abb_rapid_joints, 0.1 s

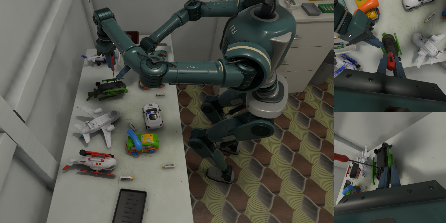R joints 80 0 -101 63 -111 17 53, 591 196 826, 45 74 -50, 56 -67 -49, 6. L joints 97 31 -84 64 -92 102 -145, 582 238 945, 1 5 -100, -3 100 5, 17. Torso joints 287. Base. Camera 77 891 1614, 22 -58 -79, -93 -36 0
T_ROB_R: MoveAbsJ [79.9,0.4,-100.6,63.3,-110.7,17.0,52.9], vmax, fine, tool0;
T_ROB_R: g_MoveTo 6.4;
T_ROB_L: MoveAbsJ [96.7,31.4,-84.3,64.4,-91.5,101.7,-145.2], vmax, fine, tool0;
T_ROB_L: g_MoveTo 16.6;
Set_torso [287.5];
Set_base [0.0,0.0,0.0];

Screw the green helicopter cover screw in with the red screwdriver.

T_ROB_R: g_MoveTo 0.1;
T_ROB_L: MoveAbsJ [96.5,31.3,-83.9,64.3,-91.6,101.9,-117.9], vmax, fine, tool0;
T_ROB_L: g_MoveTo 8.3;
Set_base [0.0,0.1,0.0];
